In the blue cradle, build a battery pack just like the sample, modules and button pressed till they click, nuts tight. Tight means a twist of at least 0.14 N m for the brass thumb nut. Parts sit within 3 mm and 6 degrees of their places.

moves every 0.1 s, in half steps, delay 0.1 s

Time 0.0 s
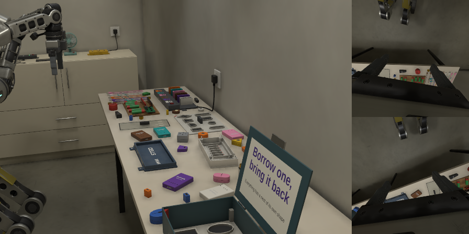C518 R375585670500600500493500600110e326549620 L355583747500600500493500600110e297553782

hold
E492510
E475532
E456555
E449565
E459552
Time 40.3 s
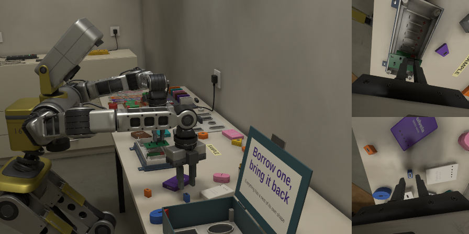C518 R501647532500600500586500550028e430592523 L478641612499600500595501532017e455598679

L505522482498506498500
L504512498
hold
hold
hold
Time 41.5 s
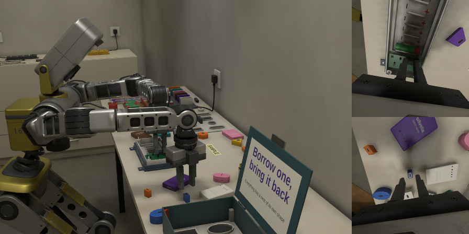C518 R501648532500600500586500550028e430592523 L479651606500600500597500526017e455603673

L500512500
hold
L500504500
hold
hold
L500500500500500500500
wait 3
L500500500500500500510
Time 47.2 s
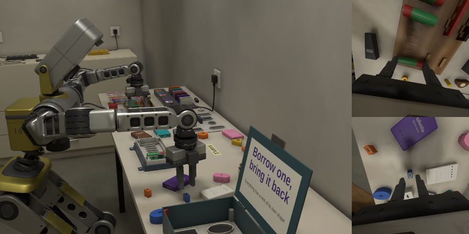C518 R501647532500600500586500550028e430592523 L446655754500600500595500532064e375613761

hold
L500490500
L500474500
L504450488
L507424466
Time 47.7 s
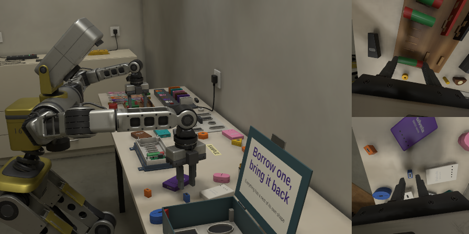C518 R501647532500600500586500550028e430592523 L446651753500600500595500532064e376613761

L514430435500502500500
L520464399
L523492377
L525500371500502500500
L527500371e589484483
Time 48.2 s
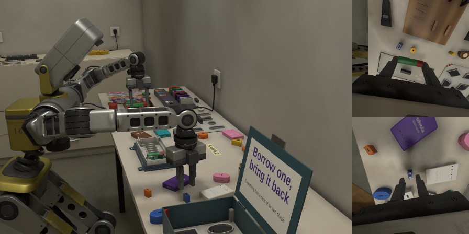C518 R501647532500600500586500550028e430592523 L451639730500600501595499531064e389611761

L527502369498502500500e597478474
L525500369
L525500371498502500500
L525502371
L525502371
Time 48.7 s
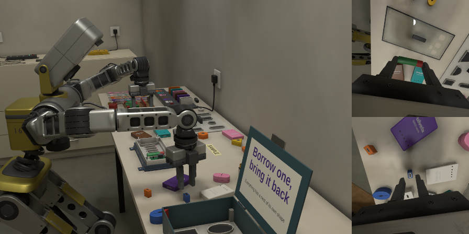C518 R501647532500600500586500550028e430592523 L458639694500600501596500529064e416607753

L527500371498502500500e599480416
L527500371e590476404
L525500371e580480399
L525500371e570484393
L527500371500502500500e560486386
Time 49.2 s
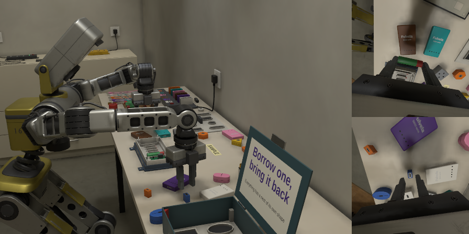C518 R501647532500600500586500550028e430592523 L464639659500600500596500528064e442601729

L529500371e548484382
L529500371498502498500
L527500371498502498500
L524512391
L517532427
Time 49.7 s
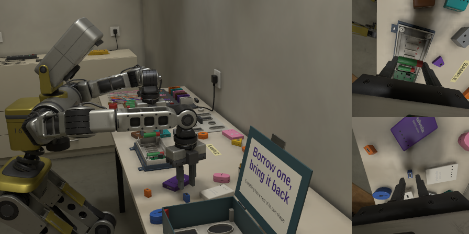C518 R501647532500600500586500550028e430592523 L471640624499600501596500526064e455598696

L511538462
L507526486
L504512498
hold
hold
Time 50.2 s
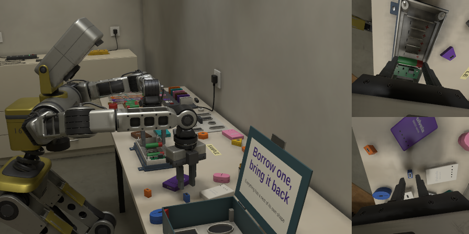C518 R501647532500600500586500550028e430592523 L473646617500600500596500526064e456601686

hold
hold
hold
L500500502
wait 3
L498514502500502500500
L498528502
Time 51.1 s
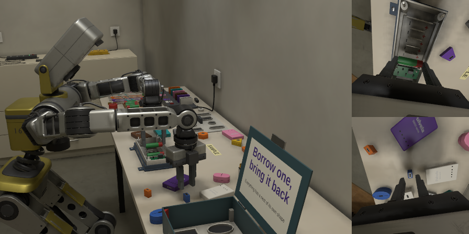C518 R501647532500600500586500550028e430592523 L473646617500600500596500526064e456602686

L500532502
L500530502
L500522500
L500512500
L498506500
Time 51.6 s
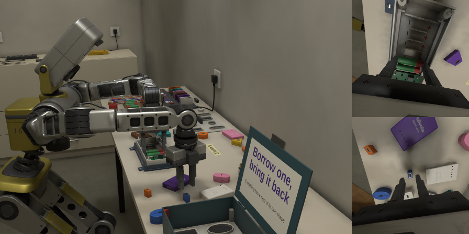C518 R501647532500600500586500550028e430592523 L473654617500600500597500526064e456606687

hold
hold
L500500500
hold
hold
hold
L500500500500500500510
L500500500500500500506
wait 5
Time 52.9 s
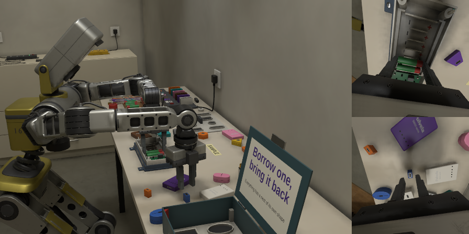C518 R501647532500600500586500550028e430592523 L473654617500600500597500525070e456606687

hold
L500494500
L500480500
L498460508500496500500
L493434528500484500500
L486428557500468500500
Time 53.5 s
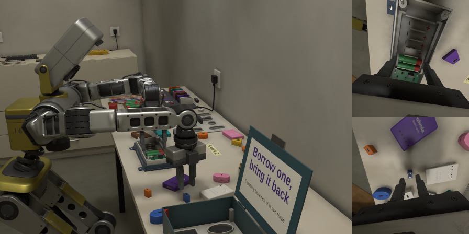C518 R501648532500600500586500550028e430592523 L473649618500600500596500527070e456604688

L479456591500450500500
L474486617500436500500e476490617
L473498627500430502500e465494623
L471500627500428502508
L471502627502428502500
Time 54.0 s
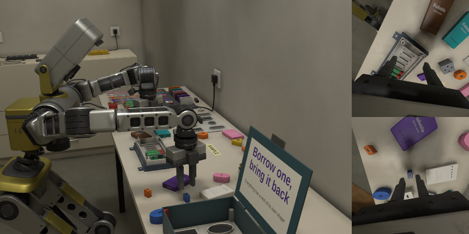C518 R501648532500600500586500550028e430592523 L467639643501600499573500568070e451599712

L471502627502428502500
L471502627500428502500
L471500629500428500500
L471500629502430500500e399510590
L471500627502430502500
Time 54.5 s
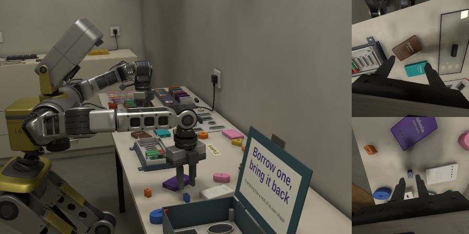C518 R501647532500600500586500550028e430592523 L458639681501600499508500600078e425602747

L473502625500428502500
L473502627500428500500
L471500627502430500500
L471500625502430502500
L473500625500430502500
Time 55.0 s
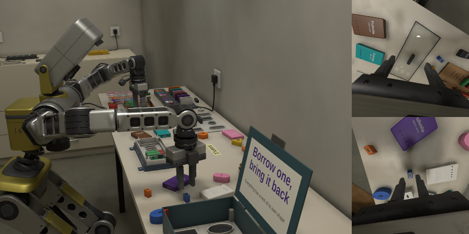C518 R501647532500600500586500550028e430592523 L451639712501600500449501586078e401608759

L473500627500430500500
L473500627502430500500
L473500627502430502500
L473500625502430500500
L473502625502430500500e464514497
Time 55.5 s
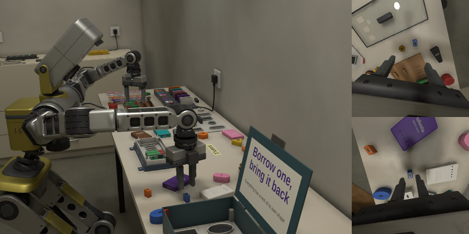C518 R501648532500600500586500550028e430592523 L444639746500600499407500536078e379613761

L473504625502430500500e478512497
L478514611502438500500e484506497
L485536575502460500500e484502497
L493548538502480500500e484504497
L501536514e492504498
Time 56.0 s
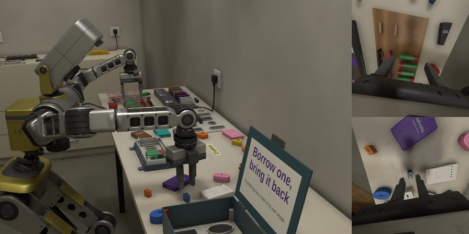C518 R501647532500600500586500550028e430592523 L437643776500600499402500480078e372615761

L502518502
L502506500
L502500500500500500500
hold
hold
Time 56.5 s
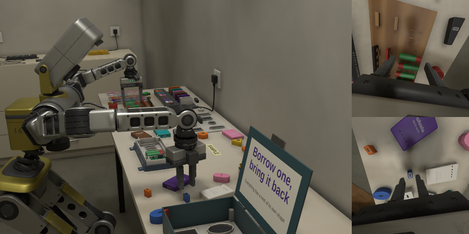C518 R501648532500600500586500550028e430592523 L437648777500600500403500477078e370616760

L500510500500498500500
L500522502500496500500
L500526502
L500522500
L500516500
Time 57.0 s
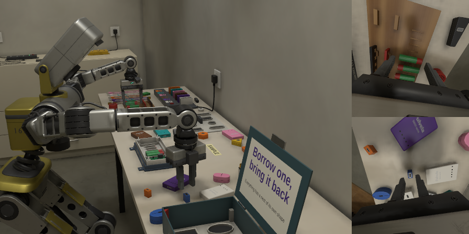C518 R501647532500600500586500550028e430592523 L437652778500600500403500475078e369616760

L500510500
hold
hold
hold
L500500500500500500472
hold
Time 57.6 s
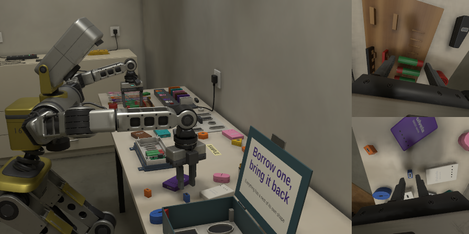C518 R501647532500600500586500550028e430592523 L437654778500600500403500475078e369616760

hold
hold
L500490500
L500472500
L504448488500508500500
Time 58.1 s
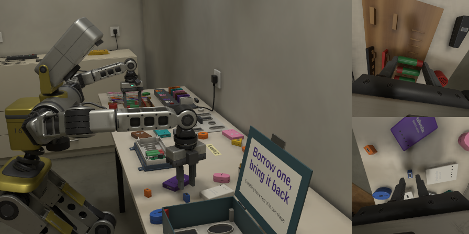C518 R501647532500600500586500550028e430592523 L437653778500600500403500475064e369616760

L509424464500520500500
L515430429500540500500
L522464395500560500500
L527492375500572500500
L529500369498576502500
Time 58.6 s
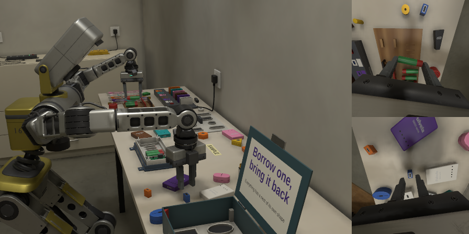C518 R501647532500600500586500550028e430592523 L440639763501600501400500503064e374614761

L531500367498578502500
L531502367498578500500
L531502367498578500500
L529502365498578500500
L529502365498576500500e599474478
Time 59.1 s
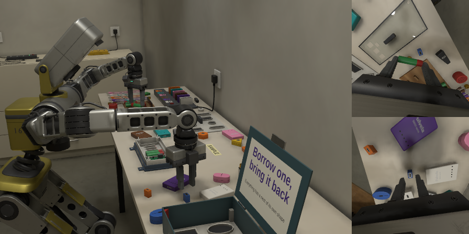C518 R501647532500600500586500550028e430592523 L448639728500600501427499569064e390611761

L531500367498576500500e607470468
L531500367498578500500e612466454
L529502367498578500500
L529500367498576500500
L531500367498576500500
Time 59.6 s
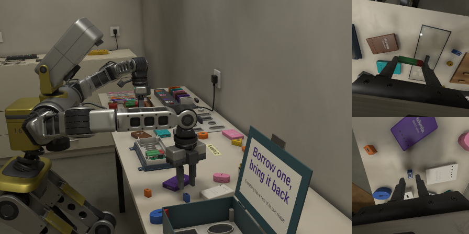C518 R501647532500600500586500550028e430592523 L456639692500600501492499600064e419603751

L531502367500576500500
L531502367500576498500
L531500367498578498500e576488387
L531500367498578500500e564490381
L531500369498576500500e551494378
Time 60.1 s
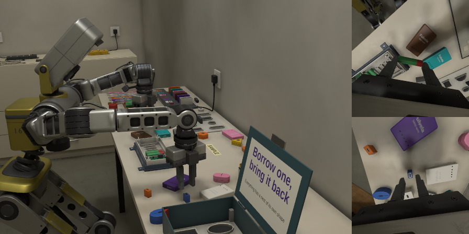C518 R501648532500600500586500550028e430592523 L464639656500600501560500580064e446600723

L531500369498576500500
L528512387498566498500
L521534419498546498500
L514540455500526498500
L507528484
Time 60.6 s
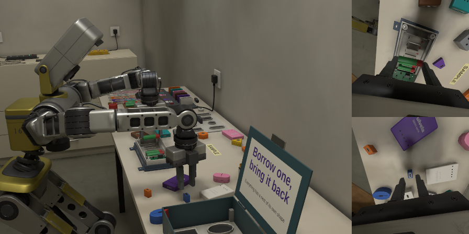C518 R501647532500600500586500550028e430592523 L471643624500600500596500528064e456602692

L502514498
hold
hold
hold
L502512500
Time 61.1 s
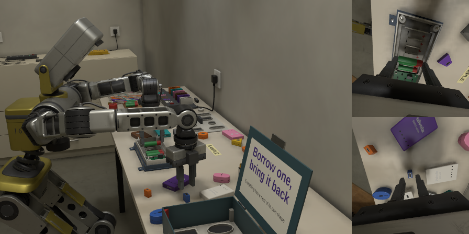C518 R501647532500600500586500550028e430592523 L471646623500600500597500526064e456603692

L502526500
L500532500
L500528502
L500520500
L500512500
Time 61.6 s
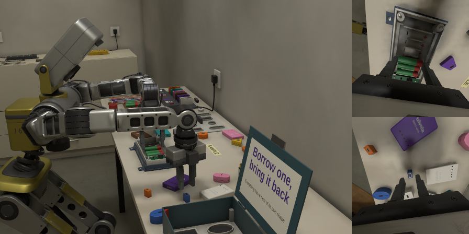C518 R501647532500600500586500550028e430592523 L471652623500600500597500526064e456606692

hold
hold
L500502500500500500510
L500502500500500500506
hold
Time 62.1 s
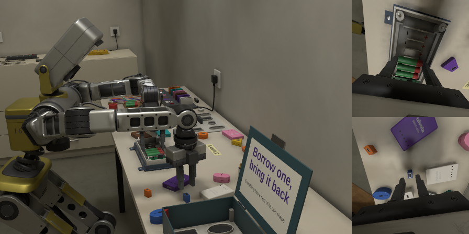C518 R501647532500600500586500550028e430592523 L471654622500600500597500526074e456607692

hold
L500490500
L500474500
L499450514e496470508
L493428536e491458530
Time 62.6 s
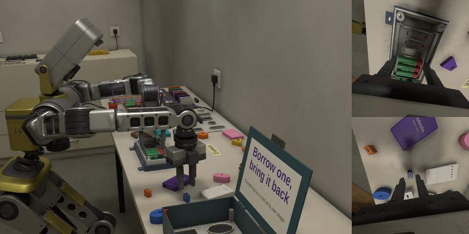C518 R501647532500600500586500550028e430592523 L471651623500600500597500526070e456606692

L485434569
L476466601
L473492623e463486622
L471500629e449488626
L471500629500502502508e439502620
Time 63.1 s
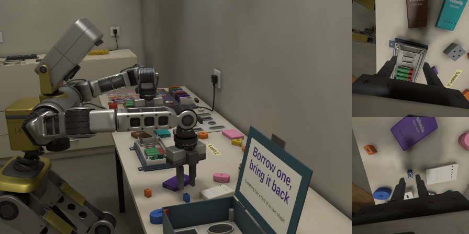C518 R501647532500600500586500550028e430592523 L467639644500600500597500526070e451599713

L471502629
L471502629
L469502629
L471500629
L471500629
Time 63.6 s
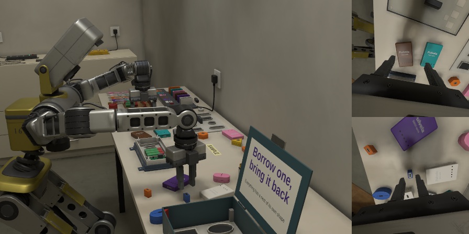C518 R501647532500600500586500550028e430592523 L459639678500600499597500525078e431603743

L471502629
L471502631
L471500629
L471502629502502500500
L471502629
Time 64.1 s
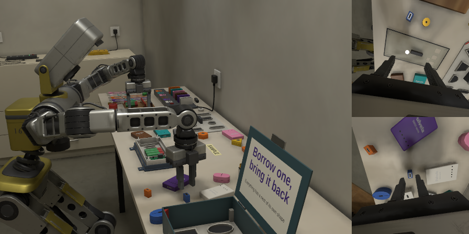C518 R501647532500600500586500550028e430592523 L451639713500600499597500525078e401609759

L471500629
L471500629
L473500629
Re502500500 L473500629e454512498
L473500631e468512497
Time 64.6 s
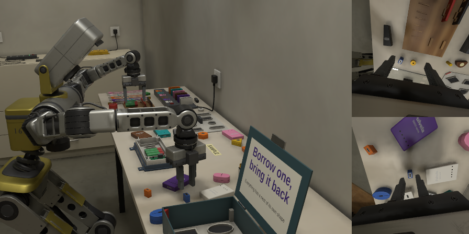C518 R501647532500600500586500550028e430592523 L443639748500600500597500524078e378613761

L473502629e480506497
L471504629e490504498
L476520607
L487544569
L495548534
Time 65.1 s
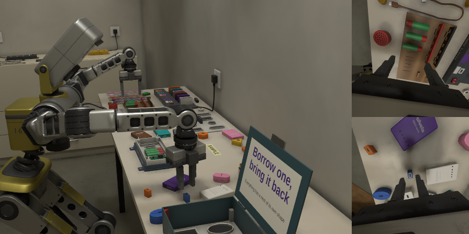C518 R501648532500600500586500550028e430592523 L435641781500600499597500524078e372615761

L501532514
L502514504
hold
hold
hold
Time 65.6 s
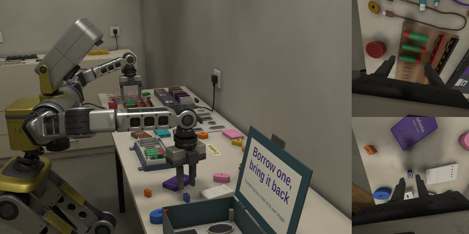C518 R501647532500600500586500550028e430592523 L434648786500600500597500524078e370615761

L502510494
L502520490500498500500
L500526494
L500524498
L500518500
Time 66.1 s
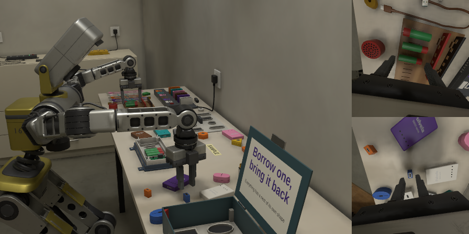C518 R501647532500600500586500550028e430592523 L435653785500600500597500525078e369615760

L500510500
L500506500
L500502500
hold
hold
L500500500500500500472
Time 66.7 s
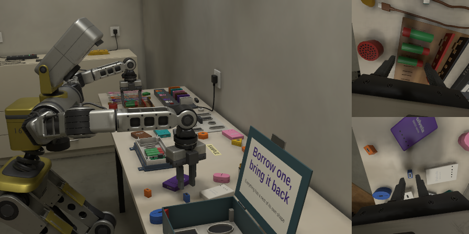C518 R501647532500600500586500550028e430592523 L435655785500600500597500525078e368615760

hold
hold
hold
L500490500
L500472500
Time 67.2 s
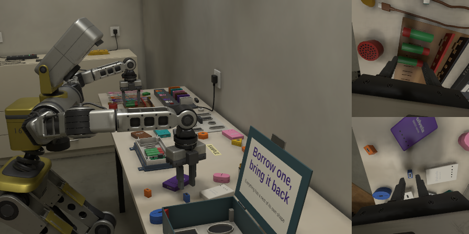C518 R501647532500600500586500550028e430592523 L434654785500600500597500525064e368615760

L503446486
L509424462
L517432429
L524466395
L527492373
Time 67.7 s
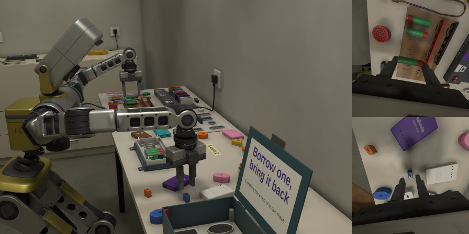C518 R501647532500600500586500550028e430592523 L437640774500600501597500525064e372614761

L529500367
L531500365
L531502365
L531502365
L531502365
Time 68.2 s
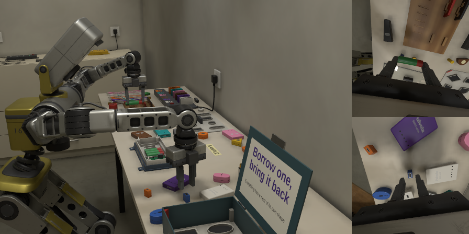C518 R501647532500600500586500550028e430592523 L445639738500600501597500525064e381612761

L531502365e594482486
L531502365e603476478
L531500365498498500500
L531500363
L531502363
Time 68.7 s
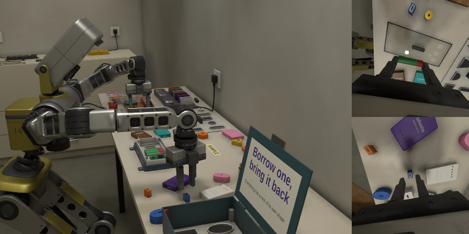C518 R501648532500600500586500550028e430592523 L453639702500600501597500526064e408607757

L529502365e611474426
L531502365e603470414
L531500365
L531500363
L531502363
